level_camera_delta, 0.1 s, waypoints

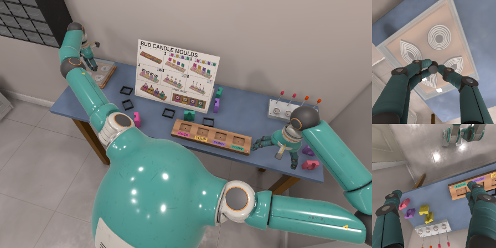R 339 718 347, 0 100 0, -85 0 53, 126, tips 0 -75 146, 12 74 147, -12 74 147. L -499 869 955, 3 100 1, 68 -1 -73, 10, tips 0 15 145, 12 -13 146, -12 -13 146. Base. Camera 929, 2 83 56, 100 -3 0

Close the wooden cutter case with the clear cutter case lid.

R499501500 L502502500500500500490t500482492i500515494m500515494 B500499500
